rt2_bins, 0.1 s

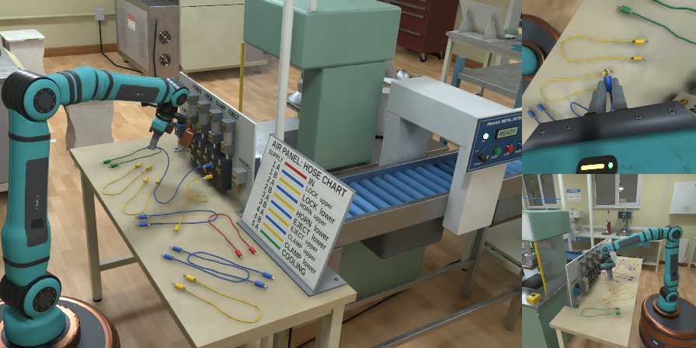R 635 140 145, -20 31 -93, 82 57 1, 12. Camera -533 -1411 984, 68 59 -44, 68 -73 5

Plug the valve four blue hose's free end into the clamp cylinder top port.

0 122 125 135 128 128 162 255
